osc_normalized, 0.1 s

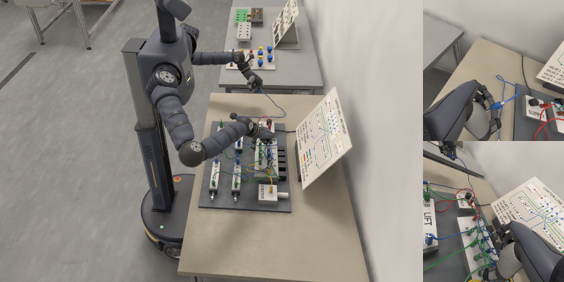R 474 -134 132, 5 5 -100, 71 70 7, 46, tips 15 5 123, 15 89 124, 7 44 74, -10 41 66, -22 39 60. L 416 302 121, 11 -77 -63, -80 -45 41, 2, tips 18 -34 106, 18 -57 108, 6 -45 63, -10 -42 56, -22 -42 51. Base. Camera 508 -1379 1250, -16 73 -66, 98 17 -4

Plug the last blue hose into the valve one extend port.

[0.001, 0.042, 0.059, 0.013, 0.008, -0.008, 0.02, 0.000, 0.000, 0.000, 0.000, 0.000, 0.000, 0.000, 0.000, 0.000, 0.000, 0.000, 0.000, 0.000, 0.000, 0.000, 0.078, -0.088, 0.081, -0.067, -0.137, -0.083, 1.00, 0.000, 0.000, 0.000, 0.000, 0.000, 0.000, 0.000, 0.000, 0.000, 0.000, 0.000, 0.000, 0.000, 0.000, 0.000, 0.000, 0.000, 0.000]
